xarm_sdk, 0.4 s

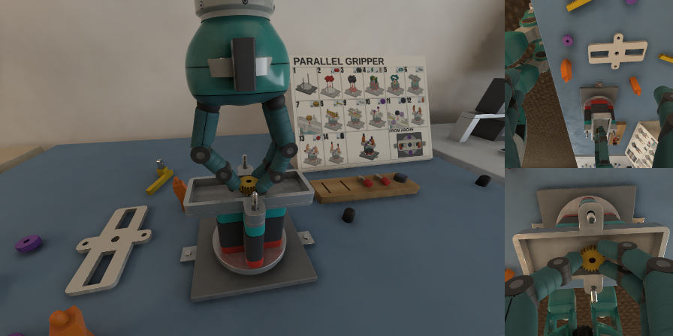R 376 -36 131, 0 -3 -100, 0 -100 3, 14, tips 0 -15 145, 12 16 146, -12 17 146. L 344 253 225, 0 -30 -95, 100 -7 3, 126, tips 0 75 145, 12 -74 147, -12 -74 147. Base. Head -9 30. Camera 197 -15 250, 85 -14 -51, -16 -99 0
right.set_servo_cartesian([376.2, -36.2, 130.9, 178.0, 0.3, 0.1])
right.set_gripper_position(96)
right.move_thumb(0.0, -14.8, 145.0)
right.move_index(11.5, 16.1, 146.2)
right.move_middle(-11.5, 17.0, 146.4)
left.set_servo_cartesian([344.1, 253.5, 224.6, 178.4, 17.5, 85.5])
left.set_gripper_position(850)
left.move_thumb(0.0, 75.1, 145.4)
left.move_index(11.5, -74.1, 146.5)
left.move_middle(-11.5, -74.1, 146.5)
base.move(0.0, 0.0, 0.0)
head.move(-9.3, 30.5)

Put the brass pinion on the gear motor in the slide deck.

right.set_servo_cartesian([377.1, -36.4, 128.1, 178.0, 0.2, 0.1])
right.set_gripper_position(2)
right.move_thumb(0.0, -7.3, 142.6)
right.move_index(11.5, 10.8, 144.7)
right.move_middle(-11.5, 10.7, 144.6)
left.set_servo_cartesian([344.1, 253.6, 224.6, 178.4, 17.6, 85.5])
base.move(0.1, 0.1, 0.0)
head.move(-9.2, 30.5)
